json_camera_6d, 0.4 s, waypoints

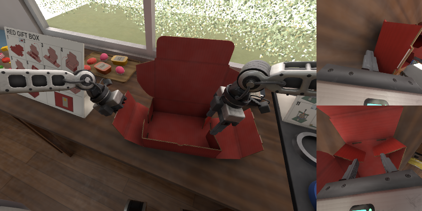R 189 59 492, -18 62 77, -6 77 -64, 64. L -121 50 555, 53 61 59, 84 -24 -49, 0. Base. Head 8 50. Camera 501, 0 -65 -76
{"right": {"position": [0.189, 0.059, 0.492], "rotation": [0.982, 0.163, 0.096, -0.065, 0.769, -0.636], "gripper": 0.064}, "left": {"position": [-0.121, 0.050, 0.555], "rotation": [0.159, -0.752, 0.640, 0.836, -0.243, -0.492], "gripper": 0.000}, "base": [0.000, 0.000, 0.000], "head": [0.146, 0.864]}

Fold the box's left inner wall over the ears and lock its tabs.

{"right": {"position": [0.192, 0.067, 0.497], "rotation": [0.983, 0.164, 0.081, -0.074, 0.763, -0.642], "gripper": 0.065}, "left": {"position": [-0.120, 0.049, 0.556], "rotation": [0.159, -0.751, 0.641, 0.836, -0.243, -0.492], "gripper": 0.000}, "base": [-0.001, 0.000, 0.000], "head": [0.146, 0.864]}
